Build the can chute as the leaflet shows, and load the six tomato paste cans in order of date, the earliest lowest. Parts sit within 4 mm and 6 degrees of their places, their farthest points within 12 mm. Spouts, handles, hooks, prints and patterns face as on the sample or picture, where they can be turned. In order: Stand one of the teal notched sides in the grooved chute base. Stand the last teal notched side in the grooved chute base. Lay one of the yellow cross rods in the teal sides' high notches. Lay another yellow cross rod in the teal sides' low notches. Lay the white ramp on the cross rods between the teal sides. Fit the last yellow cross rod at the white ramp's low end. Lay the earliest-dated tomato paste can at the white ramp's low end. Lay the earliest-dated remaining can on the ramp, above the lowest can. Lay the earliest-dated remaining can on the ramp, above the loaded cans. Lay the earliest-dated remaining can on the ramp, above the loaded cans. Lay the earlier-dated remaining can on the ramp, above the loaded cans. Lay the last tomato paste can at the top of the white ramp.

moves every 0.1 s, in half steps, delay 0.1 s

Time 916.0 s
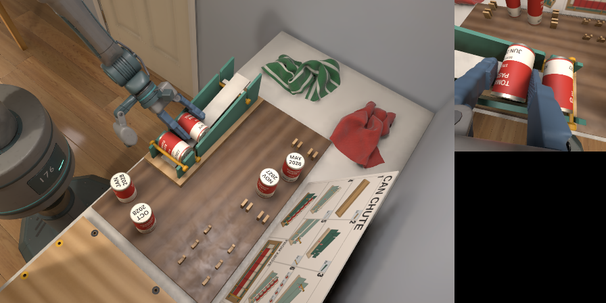C559 R481700381564569466438519424058e398569392

R488432489
R488422488
R494426483500504500515
R501442480500510500500
R513466474500520502500
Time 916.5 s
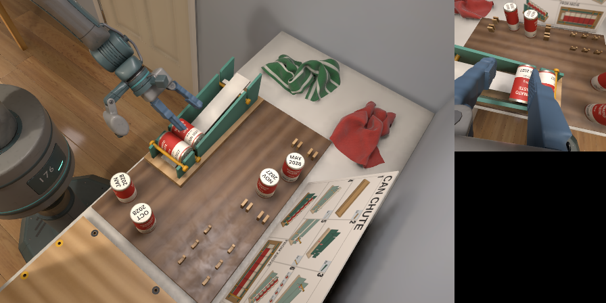C559 R480683377563569464436519425072e384561388

R524488466501532504500
R532504457503542506500
R536510453505548509500
R538512450512552511500
R538512450518554512500
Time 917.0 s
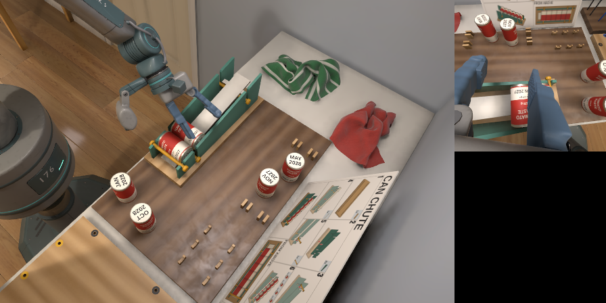C559 R488684367541575448413516454073e395567388

R536514453526554513500
R536514457534552513500
R539516458542550510500
R541516460550546509500
R539516460555542506500
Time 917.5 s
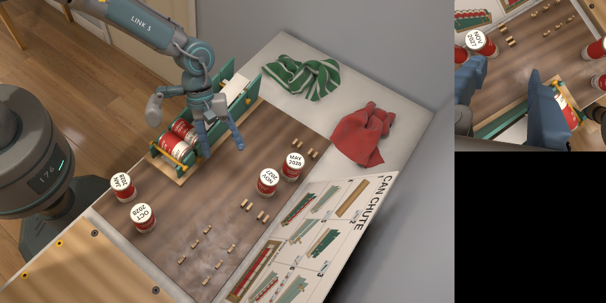C559 R499688356510592463401511501073e411578379

R541514464561536504500
R544512466564532499500
R546510467568528493500
R548510467571524488500
R548508467574520482500
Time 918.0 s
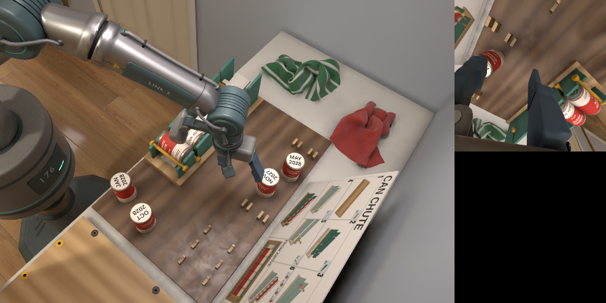C559 R511692348507598516405501532073e420591359

R548508469571518476500
R546506471565516473500
R540506482553512474500
R531510492539508478500
R521514505524506487500
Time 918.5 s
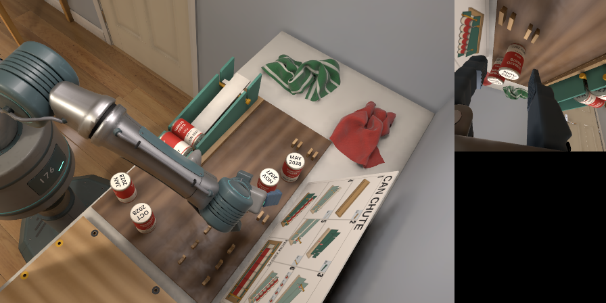C559 R522694341528575560410500543073e424606340

R512514511511504492500
R506508513504502497500
R501504510
hold
R498500502
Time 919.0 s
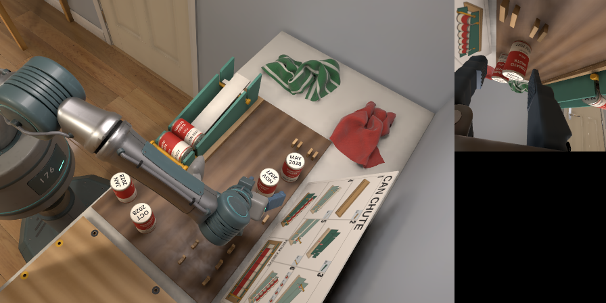C559 R524697343531571563410500544073e426609339

hold
hold
hold
hold
hold
hold
R499498504
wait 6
R499502504
R501508510
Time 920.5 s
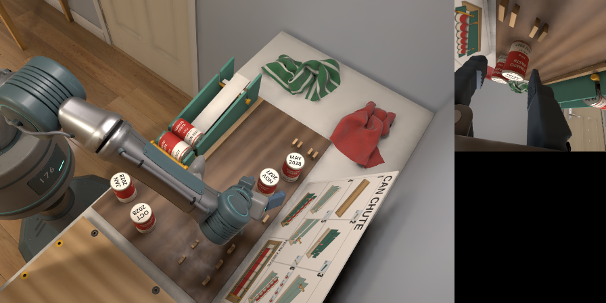C559 R525697344531571563410500544073e426609339

R509522523
R515532532500500498500
R518540540
R517538538502500498500
R518532530
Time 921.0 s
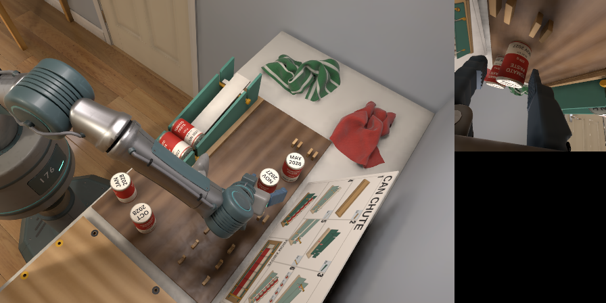C559 R528706351532571563410500544073e430614342

R517522518
R511512509
R506502503
hold
hold
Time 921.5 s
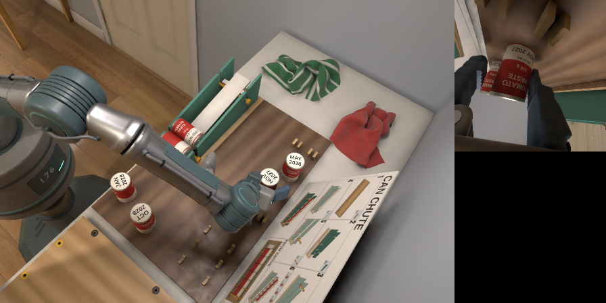C559 R531709353532570564410500544073e432619343

R498498500500500500460
R498498500500500500460
R498498500500500500460
R498496502500500500460
R498496502500500498490
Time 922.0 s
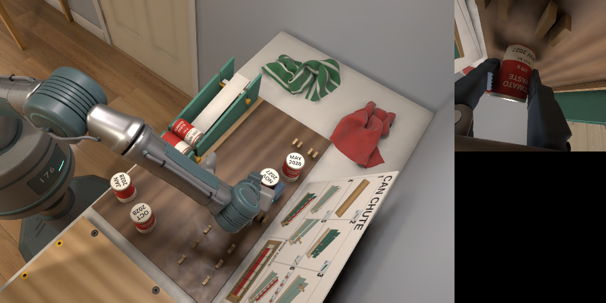C559 R531709353532570564410500544054e432619343

R498496502500500498490
R498496500500500500490
hold
hold
hold
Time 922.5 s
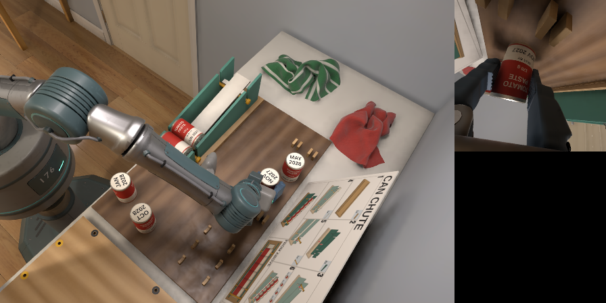C559 R532709354531570564410500544054e432619343

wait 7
R496488501
R496478501
R496456501
R496440501498500500500
R490432503490498503500
R483440510483496506500
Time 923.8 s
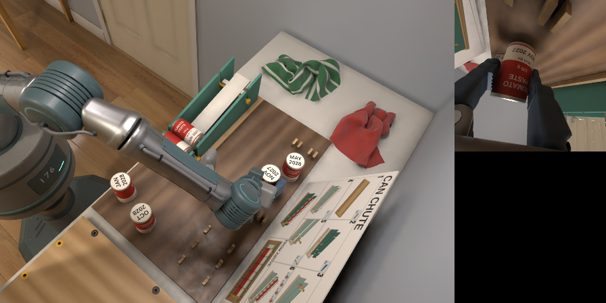C559 R531701353531571563410500544054e429612345

R471456520467492513500
R459474526452488517500
R448482531436484519500
R442486534428480518500
R440482537423478513500
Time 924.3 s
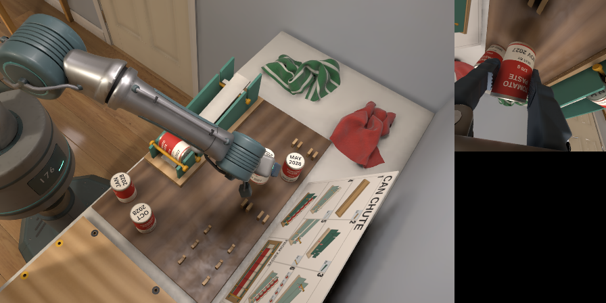C559 R522693359517593534406504535054e424595361

R440482537422474507500
R442478536425468500500
R445478538431464495500
R447476538436460491500
R447476540442454488500
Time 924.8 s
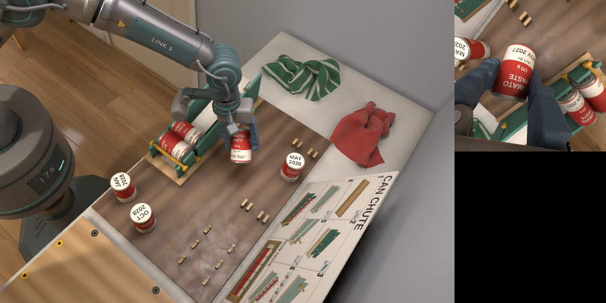C559 R508689368515596476401517503054e412579383

R447476542448450487500
R448476546456446486500
R450476547464444485500
R450478547472444486500
R454482547480446489500
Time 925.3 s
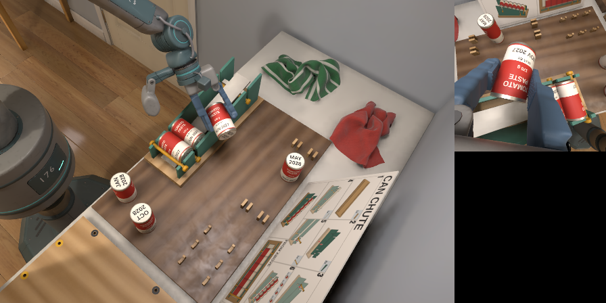C559 R496683379545577454415521452054e396568392

R458488544487452492500
R466498535491462493500
R476510528495474495500
R488518516500484498500
R495520509
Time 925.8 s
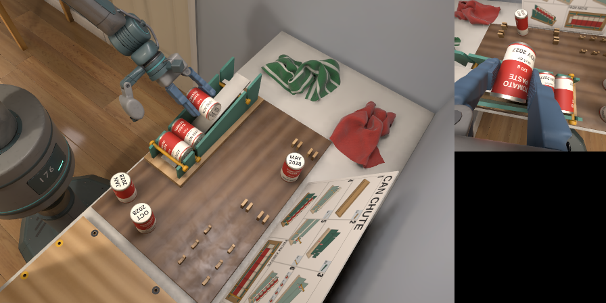C559 R487683389564569466438521424054e389564393

R498512502500498500500
R498504500
hold
hold
R498496498
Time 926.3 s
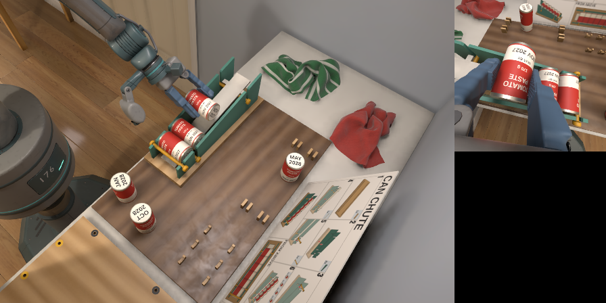C559 R488686389564569467439520423054e391565393

hold
hold
hold
R498496498
hold
R497496496
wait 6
R498504500
R500512502
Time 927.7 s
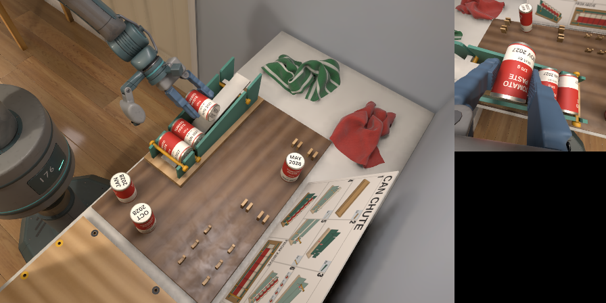C559 R488687389564569467439521423054e391565393

R503524504498502500500
R503532506
R503538506500500500500
R501536504
R501530504
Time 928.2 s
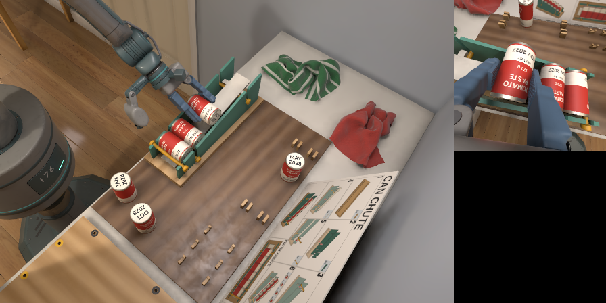C559 R489695390564569466439520424054e398570396

R501522504
R498514502
R498504500
hold
hold
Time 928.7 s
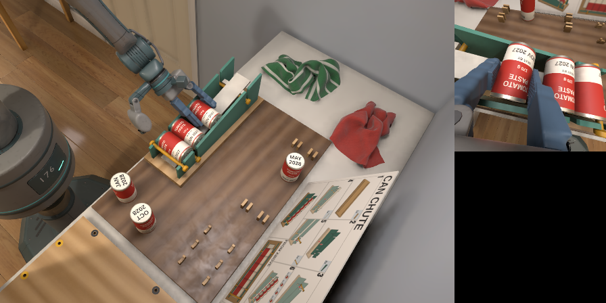C559 R489700391564569467439520423054e401572398

R498498498500500500510
R498498498500500500504
hold
hold
R496494499
R495488497
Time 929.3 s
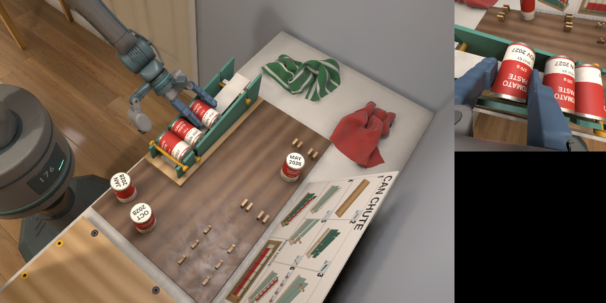C559 R489699391564569467439520423058e401572397

R493472495
R491450491
R488430488
R486420486
R479428483500506500514
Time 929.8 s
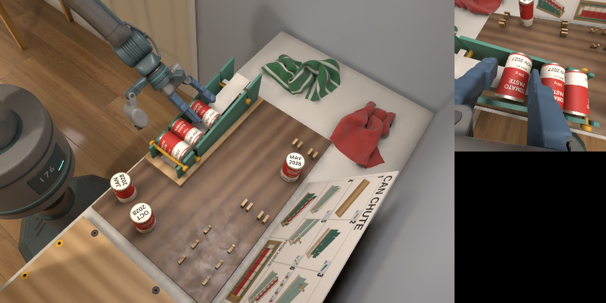C559 R488687389564569467439520423058e391565394

R471448478502514500500
R457476470502524502500
R440500460501536504500
R425516452501546506500
R414524447499554506500
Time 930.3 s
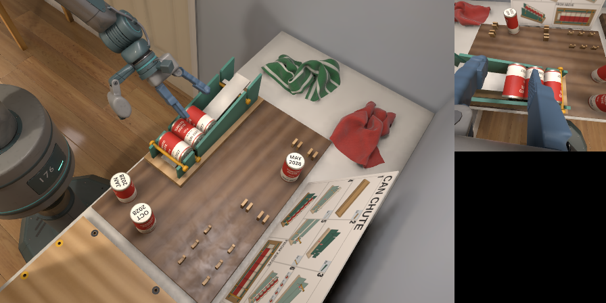C559 R478681382555571456425519437072e384562392

R409526444499560508500
R405528442497562510500
R405526442496564513500
R403526443496566513500
R406524446496568515500
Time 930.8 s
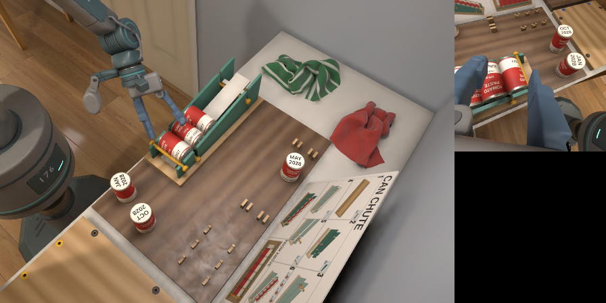C559 R455688368520573434402512483072e389564393

R410524450496568515500
R423524456496558515500
R440524462497544510500
R459520469499528508500
R475516477499516504500
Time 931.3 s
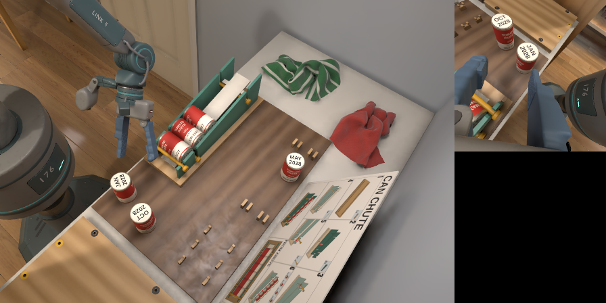C559 R437695357479571433405501531072e399569390

R488512484
R495506491
hold
hold
hold
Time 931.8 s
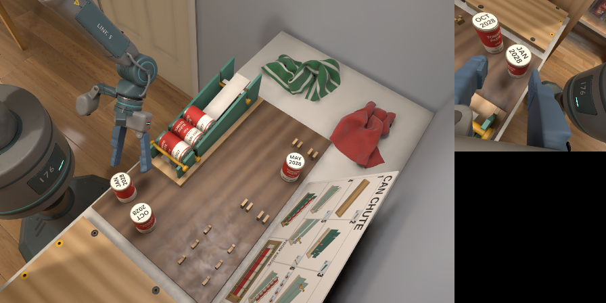C559 R435697354475570433406500535072e401571389

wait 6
R495502495
R492508489
R489522477
R485534468
R483542462502500500500
R483540462
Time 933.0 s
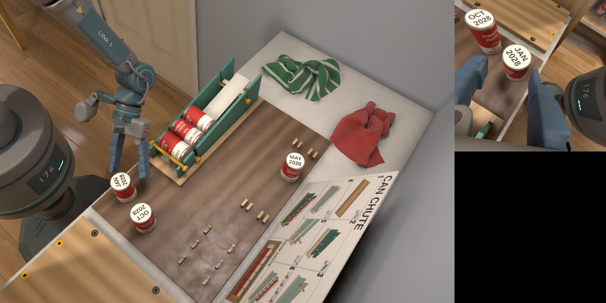C559 R433703350475570433406500535072e405573386

R487532467
R496522474500500500500
R500512484
R503504492
hold
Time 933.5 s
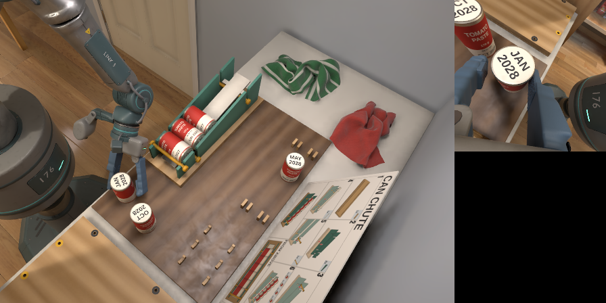C559 R431709343475570434406499535072e409577383

hold
R498498500500500500460
R498498498500500500460
R498498498500500500460
R498498498500500500460
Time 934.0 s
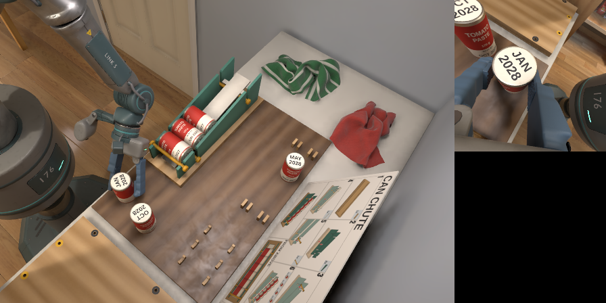C559 R432709343475570434406499535054e409577383

R498498500500500500490
R498498500500500500490
R498498500500500498490
hold
hold
hold
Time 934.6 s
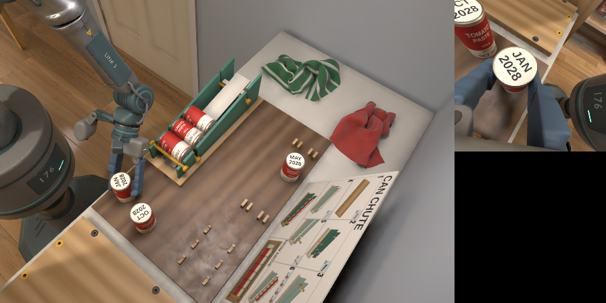C559 R432709343475570434406500535053e409577383

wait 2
R498492498
R498482498
R498462498
R498444500
R503432506499502494500
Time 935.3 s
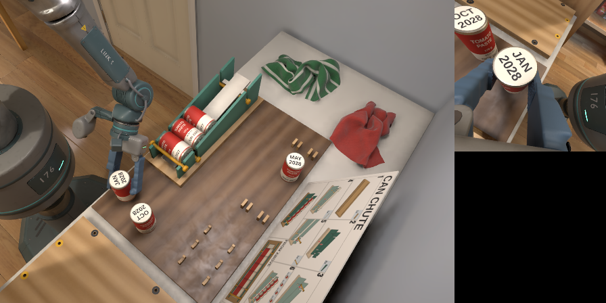C559 R432703343475571434406500535053e404573383

R512436514498504484500
R530450528494508471500
R546466540492514457500
R562474554494520442500
R571476563499524432500
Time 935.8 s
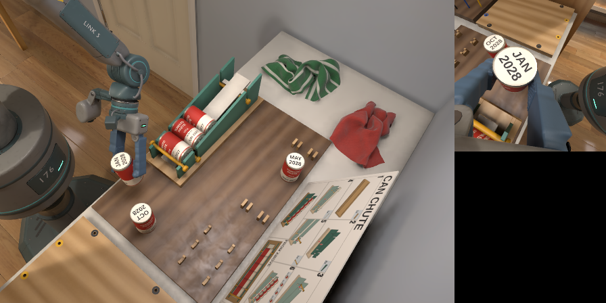C559 R443692353493573432417534545053e394566387

R576476568504526427500
R576478570510528426500
R579478572516532427500
R579476572522534428500
R579474572527534432500
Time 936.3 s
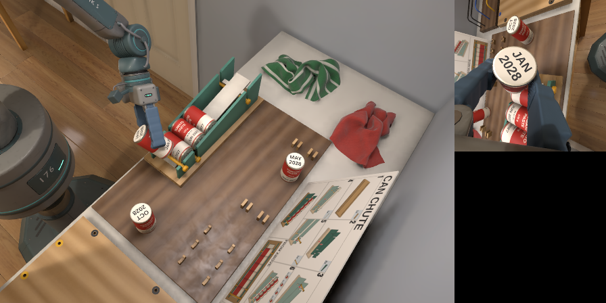C559 R461687369519576438461564566053e390565392

R577474572529534433500
R577474572533536435500
R577476572538536436500
R577474572540536440500
R577474572544536441500
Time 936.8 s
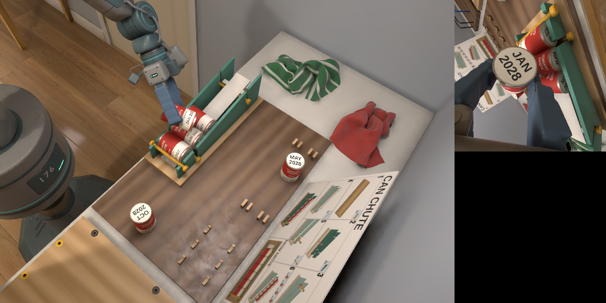C559 R483681390545575451524543587053e390565396

R577474572547538445500
R574476570549536449500
R568478567548534455500
R561484560545530459500
R547496546534522471500
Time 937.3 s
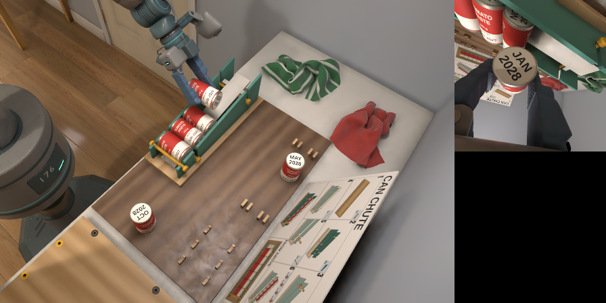C559 R499677406560571464556495582053e393568401

R533508532524514481500
R519516518515508490500
R507518507
R500512502502500498500
R498506500
